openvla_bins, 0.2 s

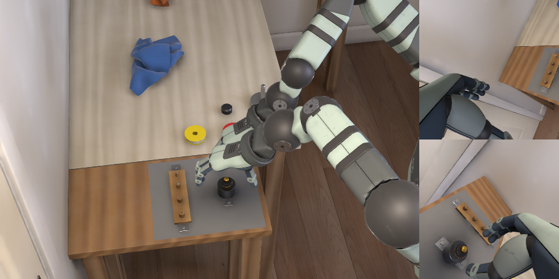R 61 45 1538, 1 65 76, -99 10 -8, 44, tips 12 11 105, 20 68 105, 5 68 105, -8 34 56. L 36 73 1261, 2 65 76, 97 17 -17, 81, tips 13 10 103, 18 -89 104, 3 -89 105, -11 -90 102. Base. Camera 1327, -2 -65 -76

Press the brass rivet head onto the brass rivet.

130 125 125 128 128 128 141 128 128 128 128 128 128 128 128 128 128 128 128 128 128 128 128 128 128 255 128 128 128 128 128 128 128 128 128 128 128 128 128 128 128
